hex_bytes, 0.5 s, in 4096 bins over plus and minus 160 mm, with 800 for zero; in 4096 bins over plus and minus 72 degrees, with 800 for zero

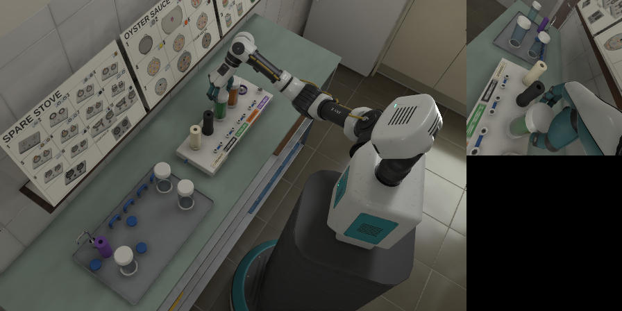R 52 1297 1041, 1 100 1, -75 1 -66, 52, tips 15 13 125, 24 80 126, 6 80 125, -9 40 61, -20 39 55. Base. Camera 1485, 6 86 51, 100 -8 0

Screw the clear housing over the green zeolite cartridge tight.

8188087FF806804DAF9D480980C7F78008008008008008007F680A7DF7F580F7DA800800800
